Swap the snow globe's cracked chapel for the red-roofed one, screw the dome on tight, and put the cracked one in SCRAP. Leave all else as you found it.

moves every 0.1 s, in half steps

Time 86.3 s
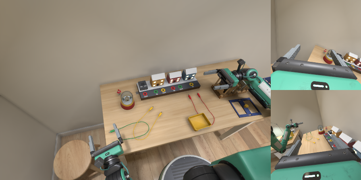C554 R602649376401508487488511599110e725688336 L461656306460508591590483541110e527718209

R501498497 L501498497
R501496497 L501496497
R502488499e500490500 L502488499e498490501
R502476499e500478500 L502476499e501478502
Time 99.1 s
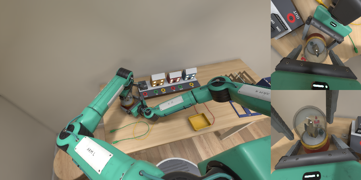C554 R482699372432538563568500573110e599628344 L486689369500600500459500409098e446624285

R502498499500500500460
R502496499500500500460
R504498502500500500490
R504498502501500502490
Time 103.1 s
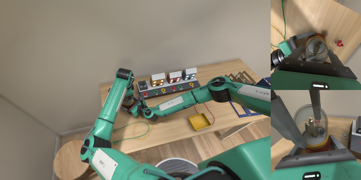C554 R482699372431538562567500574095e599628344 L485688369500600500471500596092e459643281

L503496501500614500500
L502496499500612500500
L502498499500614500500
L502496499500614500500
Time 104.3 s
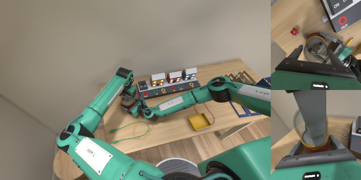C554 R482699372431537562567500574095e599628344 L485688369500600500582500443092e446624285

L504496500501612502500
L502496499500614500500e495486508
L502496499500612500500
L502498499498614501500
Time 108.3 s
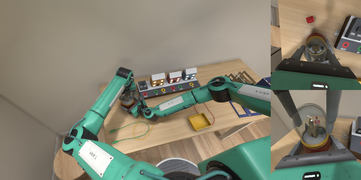C554 R482699372432537563567500574095e599628344 L485687370500600500593500537080e449630284

L501500494499386498500e523534495
L502500496499384498500
L504500495500386500500
L504500495500386500500
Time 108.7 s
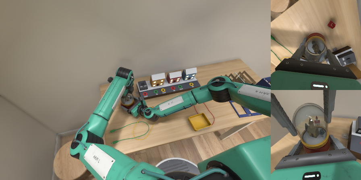C554 R482699372432537563567500574095e599628344 L485687370500600500535500594080e453636283

L502500496499386498500
L502500496499386498500
L504500495500394500500
L504500495500432500500
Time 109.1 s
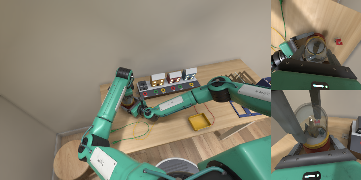C554 R482699372432537563567500574095e599628344 L485687370500600500459500591080e458642281

L502500496500472500500
hold
hold
L502502496500502500512
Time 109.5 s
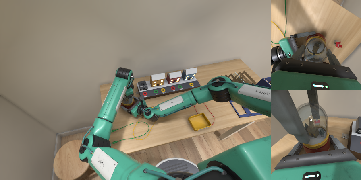C554 R482699372432538563567500574095e599628344 L485687370500600500454500589080e459643281

hold
L502500496
hold
L503496501500508500500
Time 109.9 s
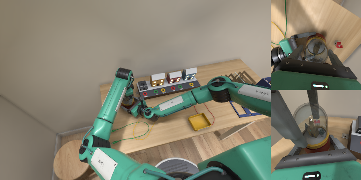C554 R482699372432538563568500574095e599628344 L485687369500600500455500589092e459643281

L503498501500546500500
L502498499501588502500e483480506
L501496497501610502500
L503496498500616500500
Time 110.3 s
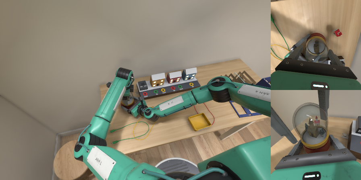C554 R482699372432538563568500574095e599629344 L485687369500600500516500599092e456640282

L502496499500616500500
L503498501500612500500
L503496501501612502500
L503498501501614502500
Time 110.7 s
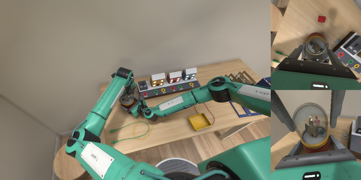C554 R482699372432538563568500574095e599629344 L486687369500600500584500555092e451633283

L502496499500616500500
L502496499500614500500
L503498498500614500500
L502498499501614502500
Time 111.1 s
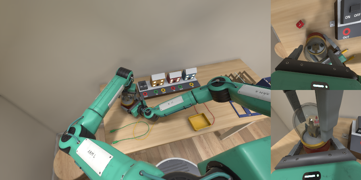C554 R482699372432538563568500574095e599629344 L486687369500600500597500475092e447627285

L502498499500616500500
L502498499498614501500
L502496499500614500500
L502496499501614502500
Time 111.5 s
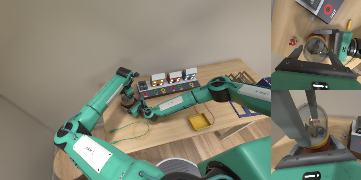C554 R482699372432537563568500574095e599629344 L485687369500600500546500411092e445622286

L502496499501614502500
L504498500500614500500
L503498498500614500500
L502498499500614500500
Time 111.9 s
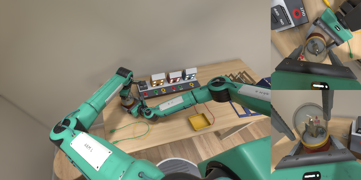C554 R482699372432537563568500574095e599629344 L485687369500600500466500406092e443617287

L502496499499616503500
L503496501499614503500
L502498499500614500500
L502498499500614500500
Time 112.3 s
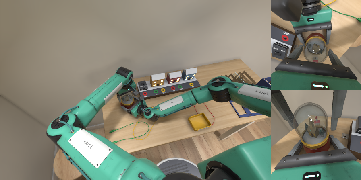C554 R482699372432537563568500574095e599629344 L485687369501600500407501462092e442613289

L502498499501616502500
L503498498501606502500
L503498498498568501500
L502498499498526501500
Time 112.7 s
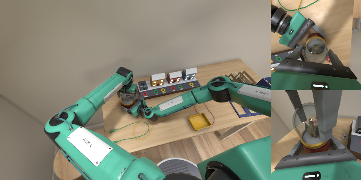C554 R482699372432538563568500574095e599629344 L486687369500600499403500522092e442610290

hold
hold
L502496499500498500480
hold
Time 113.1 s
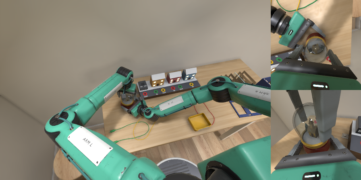C554 R482699372432538563568500574095e599629344 L485687369500600499403500523081e442610290

hold
hold
L503498498500492500500
L503498498502456499500
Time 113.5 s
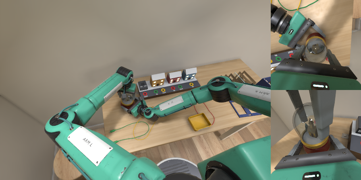C554 R482699372432538563567500574095e599628344 L485687369500600499401500517080e442610290

L503498498502416499490
L503498498502396499500
L503498498500392500500e507524493
L502498499502390499500
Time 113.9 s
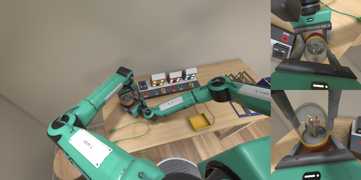C554 R482699372432537563568500574095e599628344 L486687370500600500416500446080e442613289

L501498497502392499500
L501498497502390499500
L501498497500388500500
L501498497500390500500
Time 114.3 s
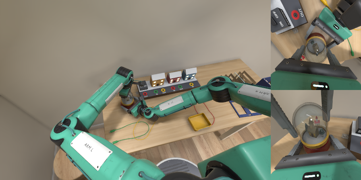C554 R482699372432537563567500574095e599628344 L486687370500600500481500402080e443617288

L501498497500392500500
L502498496502392499500
L502498496502390499500
R503498501 L502498496500390500500
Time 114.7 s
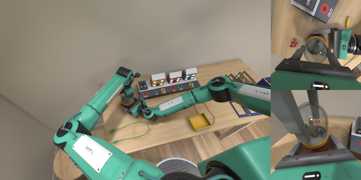C554 R482699372432537563567499574095e599628344 L486687370500600500556500417080e445621286

L501498497500390500500
L501498497500390500500
L501498494500390500500
L501498494500392500500
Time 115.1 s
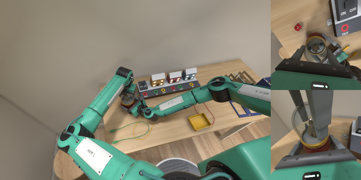C554 R482699372432537563567500574095e599628344 L485687370500600501598500482080e447625285

L501496494500398500500e517528497
L502492496497434499500
L502486496
L502474496498496501500
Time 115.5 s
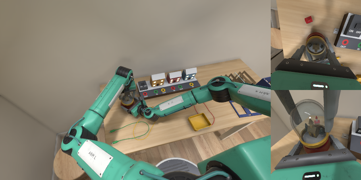C554 R482699372432538563568500574095e599628344 L485685369500600500598500521080e448629284

L502458496501504502500
L499432494500514500500
L494414487500526500500
L482420471500536500500
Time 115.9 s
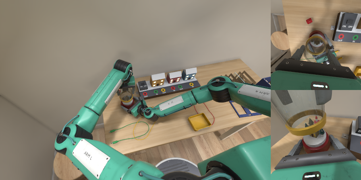C554 R482699372432538563568500574095e599628344 L484671368500600500600500509080e445624284

L469444451500540500500
L453478433500540500500
L443510420498538501500
L442538418498536501500
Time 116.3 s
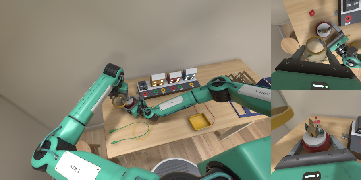C554 R482699372432538563568500574095e599628344 L474669353500600500598500480080e436618271

L448554424500534500500
L459568438500534500500
L468578452498534501500
L478584469498532501500
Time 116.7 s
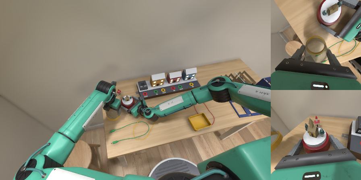C554 R482699372432538563568500574095e599628344 L465685341500600499590500456080e431616257

L489582483501528502500
L497564492501520502500
L501544497500512500500
L502518499500506500500
